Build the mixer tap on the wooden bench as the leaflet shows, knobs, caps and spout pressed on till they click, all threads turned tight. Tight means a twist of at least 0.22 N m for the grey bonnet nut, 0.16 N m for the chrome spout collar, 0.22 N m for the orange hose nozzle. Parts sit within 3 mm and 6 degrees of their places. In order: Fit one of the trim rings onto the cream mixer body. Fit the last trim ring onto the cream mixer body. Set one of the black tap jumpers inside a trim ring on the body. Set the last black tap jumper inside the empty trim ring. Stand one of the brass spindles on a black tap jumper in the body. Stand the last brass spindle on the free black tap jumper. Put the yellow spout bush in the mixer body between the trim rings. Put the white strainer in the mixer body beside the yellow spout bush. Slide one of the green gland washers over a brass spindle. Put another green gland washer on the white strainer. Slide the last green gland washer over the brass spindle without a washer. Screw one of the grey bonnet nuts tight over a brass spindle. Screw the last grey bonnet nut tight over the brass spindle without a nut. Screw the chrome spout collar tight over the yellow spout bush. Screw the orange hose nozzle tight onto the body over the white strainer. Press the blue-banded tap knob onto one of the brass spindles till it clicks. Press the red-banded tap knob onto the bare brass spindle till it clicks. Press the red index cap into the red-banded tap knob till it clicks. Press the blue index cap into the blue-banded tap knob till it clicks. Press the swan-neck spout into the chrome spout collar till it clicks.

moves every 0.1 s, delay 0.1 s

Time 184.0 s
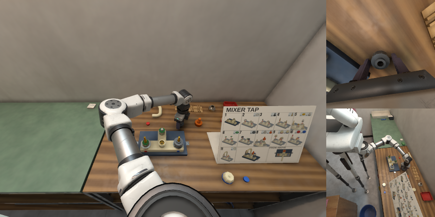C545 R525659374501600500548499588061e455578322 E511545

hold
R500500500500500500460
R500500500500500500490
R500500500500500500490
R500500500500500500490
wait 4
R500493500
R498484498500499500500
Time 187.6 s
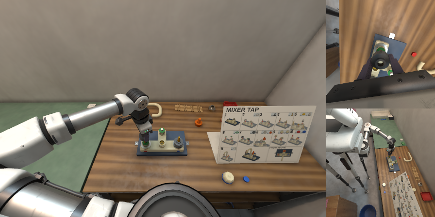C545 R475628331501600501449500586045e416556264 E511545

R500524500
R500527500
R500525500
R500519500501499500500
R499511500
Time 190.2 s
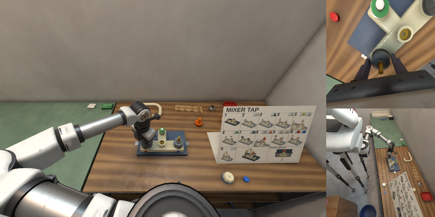C545 R475642331500600501582500442056e415565266 E511545

hold
R499500500500477500500
R499500500500454500500
R500500500500444500500
R500500500500443499500
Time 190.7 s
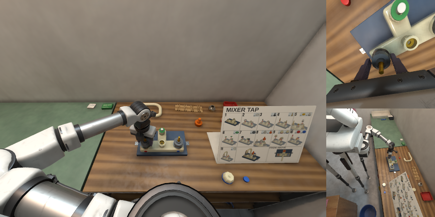C545 R475642331500600500600500491056e415564267 E511545

R500500500501443499500
R499500500500443500500
R500500499500443500500
R500500499500444500500
R500500499500444500500e499501498
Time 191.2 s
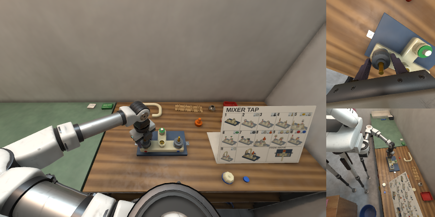C545 R475642331500600501558499582056e415563266 E511545

R500500500500443500500
R500500500500443500500
R500499500500443500500
R500500500501443500500
R500500500501443500500
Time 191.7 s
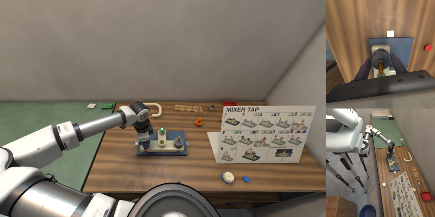C545 R475641331500600501468500595056e415562266 E511545

R500500499500443499500e500502499
R500500499500443499500
R500500500500444500500
R500500500500444500500
R501500500500443500500
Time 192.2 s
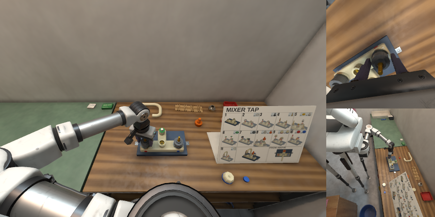C545 R475641331501600501401500511056e415561266 E511545

R500500500500443500500
R500500500500443500500e500499500
R500500501500443500500
R500500501500443500500
R500500500500443500500
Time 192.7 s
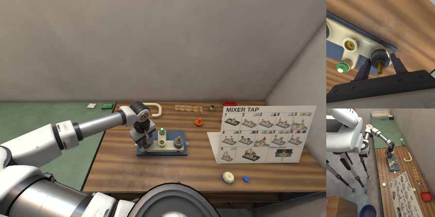C545 R475641331500600501441501419056e416560266 E511545

R500500500500443500500
R500499500500444500460e500500500
R500499501500444500460
R500500500500447500460
R500500500500466500500
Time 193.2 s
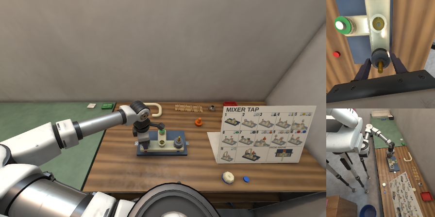C545 R475641331500600501538501407052e416558267 E511545

R501500500500487500460
R500500500500498500490
R500500500500504500490
R500500500500523500490
R500500500500544500500
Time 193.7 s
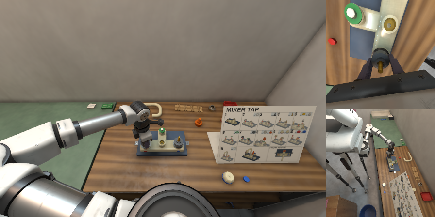C545 R475641331500600501536501407046e416558267 E511545

R501500500500555500500
R501500500500557500500
R501500500500557500500
R500500499500557500500e499506499
R500500499500557500500
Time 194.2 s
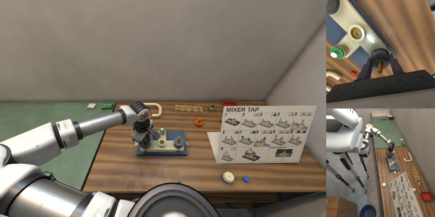C545 R475641331500600501439501421046e416560266 E511545

R500500499500557500500
R500500499500557500500
R500500499500557501500
R500500499500557501500
R500500498500557501500e499504499
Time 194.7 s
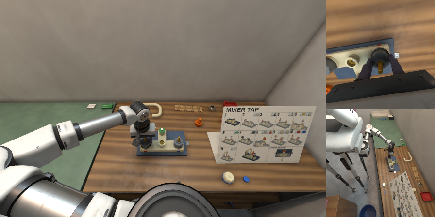C545 R475641331501600501401501513046e416561266 E511545

R499500498500557501500
R499500499500557501500
R499500499500557501500
R498500499500557501500
R498500499500557501500
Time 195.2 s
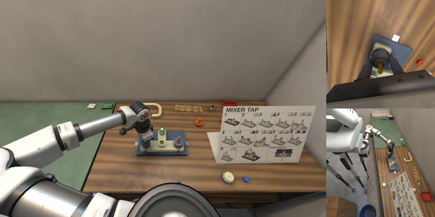C545 R475641331501600501461500592046e415562266 E511545

R498500499501557501500
R498500500501557501500e499503498
R498500500501557501500
R498500500501557501500
R498500500501557501500
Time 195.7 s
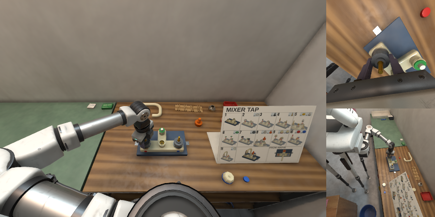C545 R475641331501600500560499580046e415563266 E511545

R498500501501557500500
R499500501501557500500
R499500501501557500500e499504498
R499500501500557500500
R499500501500557500500
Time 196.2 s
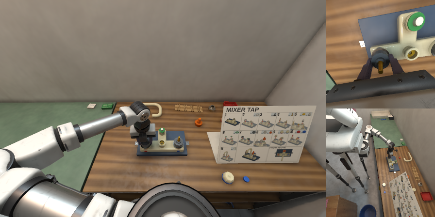C545 R475642331500600500599500488046e415564266 E511545

R499500501501553500510
R500500501500533500500
R500500501500513500500
hold
hold
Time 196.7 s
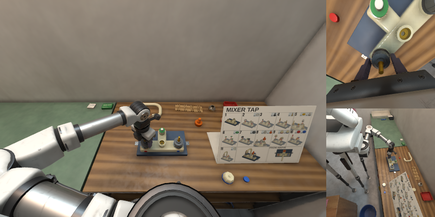C545 R475642331500600501580500441056e415564266 E511545

hold
R500500500500476500500
R500500500500453500500
R500500500500444500500e499501499
R500500500500443500500
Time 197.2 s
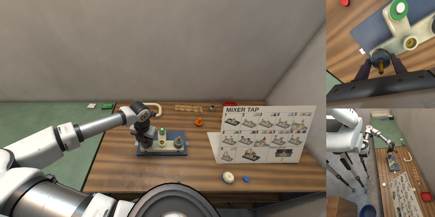C545 R475642331500600501600500490056e415564266 E511545

R500500500500443500500
R500500500500443500500
R500500500500443500500
R500500500500443500500
R500500500501443500500e499501498
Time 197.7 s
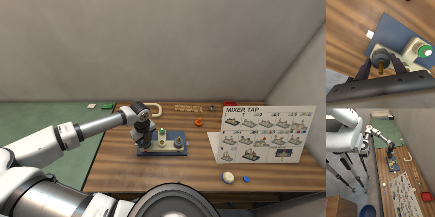C545 R475642331500600501558499581056e415562267 E511545

R500500500501443500500
R500500500500443499500
R500500500500443499500
R500500500500443500500
R500500500500443500500
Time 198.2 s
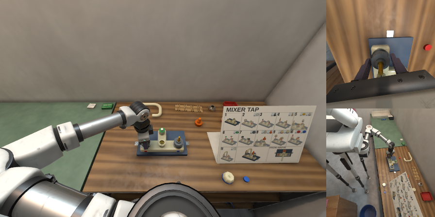C545 R475641331500600501469499595056e415562266 E511545

R500500500500443500500e499501499
R500500500500443500500
R500500500500443500500
R500500500500443500500
R500500500501443500500
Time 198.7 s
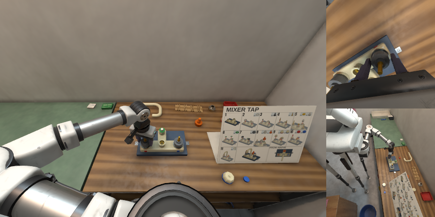C545 R475641331500600501401500510056e415561267 E511545

R500500500501443500500
R500500500500443500500e499500499
R500500500500443500500
R500500500500443500500
R500500500500443500500
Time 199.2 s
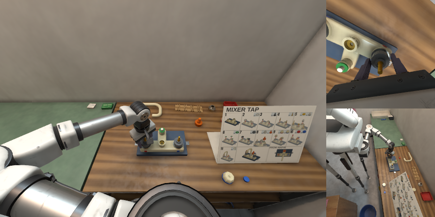C545 R475641331500600501441501419056e416560267 E511545

R500500500500442500500
R500500500500443500460
R500500500500443500460e498501498
R500500500501447499460
R500500500500466500500
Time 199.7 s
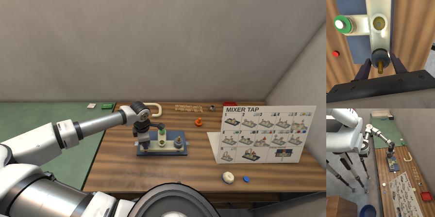C545 R475641331501600501539501408046e416560266 E511545

R500500500500487500460
R500500500500498500490
R500500500500504500490
R500500500500523500490
R500500500500544500500
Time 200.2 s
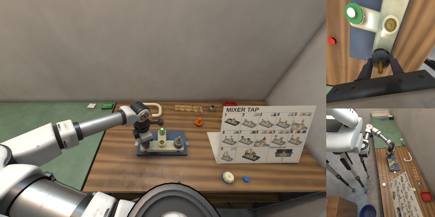C545 R475641331500600501544501410045e416560267 E511545

R500500500500555500500
R500500500500557500500
R500500500500557500500
R500500500500557500500
R500500499500557500500
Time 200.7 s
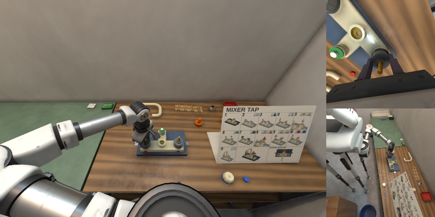C545 R475642331501600501440501420045e416560267 E511545

R500500499500557501500e498504498
R500500499500557501500
R500500499500557500500
R500500499500557501500
R499500499500557501500
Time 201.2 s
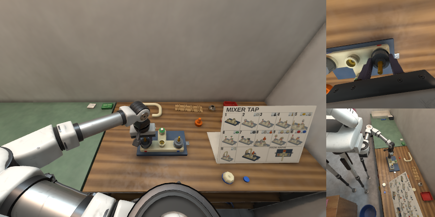C545 R475641331501600501400501501045e415562266 E511545

R499500499500557501500
R499500499500557501500
R499500499500557501500
R499500499500557501500e498503498
R499500499500557501500
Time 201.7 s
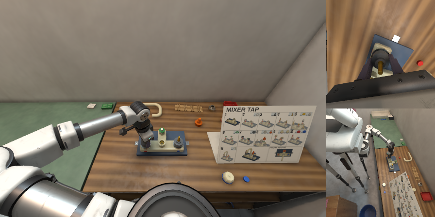C545 R475642331501600501460500592045e415562266 E511545

R499500499501557501500
R498500500501557500500
R498500500501557501500
R498500500501557501500
R499500500501557500500
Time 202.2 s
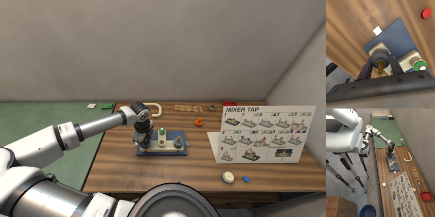C545 R475642331500600501559499581045e415563267 E511545

R499500500500557500500e499505499
R499500500500556500500
R499500501500556500500
R499500501500557500500
R499500501500557500500
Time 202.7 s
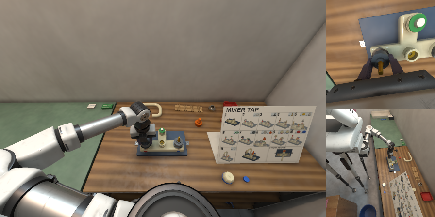C545 R475642331500600501600500490045e415564266 E511545

R499500501500553500511
R500499501500534500500
R500499500500513500500
R500500500
hold
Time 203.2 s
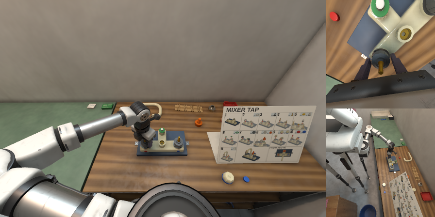C545 R475642331500600501582500442056e415564266 E511545

hold
hold
R500500500500477500500
R500500500500454500500
R500500500500444500500e499502499
R500500500500443500500
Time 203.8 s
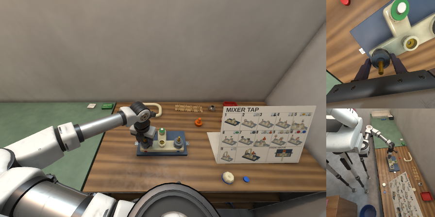C545 R475642331500600501600500492056e415564266 E511545

R500500500500443500500
R500500500500443500500
R500500499501443500500
R500500499501443500500
R500500500500444499500
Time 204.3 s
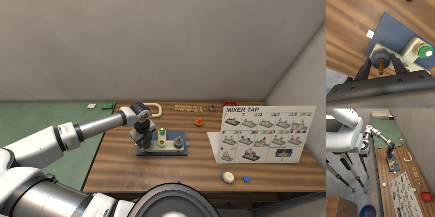C545 R475642331500600501557499582056e415563266 E511545

R500500500500444499500e500503500
R500500500500443500500
R500500500500443500500
R500500500500443500500
R500500500500443500500
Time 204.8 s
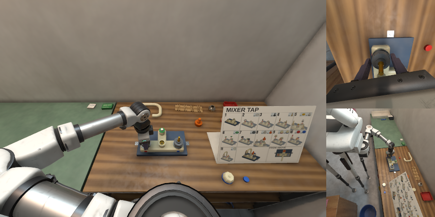C545 R475642331500600501458499591056e415563266 E511545

R500500500500443500500
R500500500501443500500
R500500500501443500500
R500500500500444500500e499502499
R500500500500444499500
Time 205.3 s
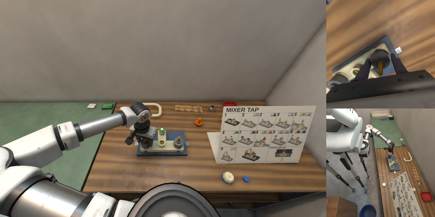C545 R475642331500600501400500510056e415562266 E511545

R501500500500443499500
R500500500500443500500
R500500500500443500500
R500500500500443500500
R500500500500443500500e500500500
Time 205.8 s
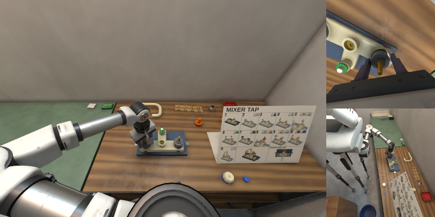C545 R475642331501600501441501419056e416561266 E511545

R500500501500443500500
R500500501500443500460
R500500500500444500460
R500500499500448500460
R500500500500466500500
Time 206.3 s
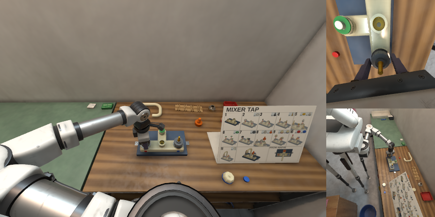C545 R475642331500600501538501408056e416560267 E511545

hold
R500500500500498500460
R500500500500504500490
R500500500500524500490e498504498
R500500500500545500490
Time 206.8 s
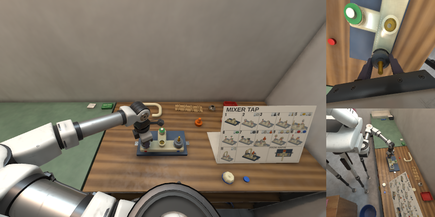C545 R475642331500600501536501407044e416560267 E511545

R500500500500556500500
R500500500500558500500
R500500499500558500500
R500500499500558501500
R500500499500559501500e500504501
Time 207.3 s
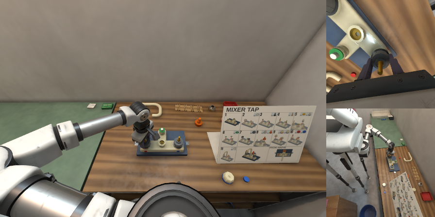C545 R475642331501600501446501416044e416561266 E511545

R500500499500559501500
R500500499500558501500
R500500499500558501500
R500500499500559501500
R499500499500559501500
